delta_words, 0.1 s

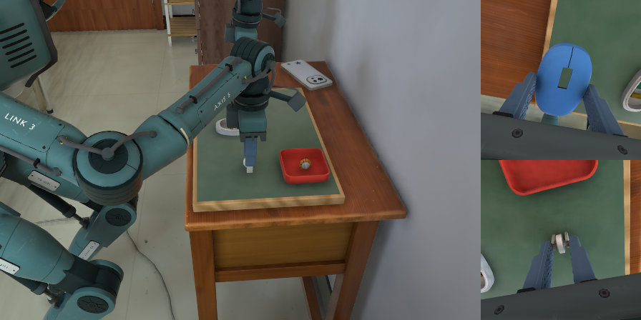R 20 514 658, 0 100 0, 7 0 -100, 22. L -4 478 959, -14 99 -1, 8 0 -100, 59. Base. Camera 570, 0 62 78, 100 0 0

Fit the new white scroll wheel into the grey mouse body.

R close 15 L right 0 close 12 B500500500
